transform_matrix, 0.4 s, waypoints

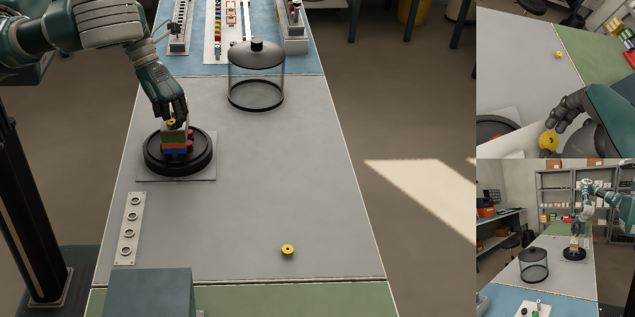R 397 -92 161, 0 0 -100, 65 -76 0, 25, tips 15 26 124, 24 64 125, 6 67 125, -10 40 66, -21 39 60. Base. Camera 537 -1034 832, 1 76 -65, 100 -2 0
matrix: 0.763 0.647 0.001 0.397 0.647 -0.763 0.001 -0.092 0.002 0.000 -1.000 0.161; gripper: 0.025; thumb: 0.015 0.026 0.124; index: 0.024 0.064 0.125; middle: 0.006 0.067 0.125; ring: -0.010 0.040 0.066; little: -0.021 0.039 0.060
base: 0.000 0.000 0.000

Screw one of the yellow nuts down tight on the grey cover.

matrix: 0.440 0.898 0.004 0.396 0.898 -0.440 0.007 -0.092 0.008 0.000 -1.000 0.153; gripper: 0.015; thumb: 0.015 0.030 0.124; index: 0.023 0.060 0.125; middle: 0.006 0.062 0.126
